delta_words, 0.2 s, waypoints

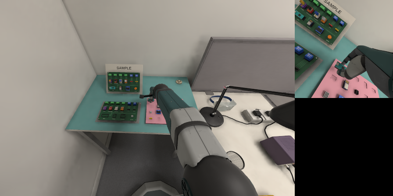R 24 538 450, -15 99 4, 5 -3 100, 7, tips 15 30 124, 16 61 125, 6 44 67. Base. Head 83 49. Camera 605, 0 76 65, 100 0 0

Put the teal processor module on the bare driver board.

R left 18 near 60 tipaway 1 tipleft 2 close 7t500504499i500497499m500500501 B501500500 E500500
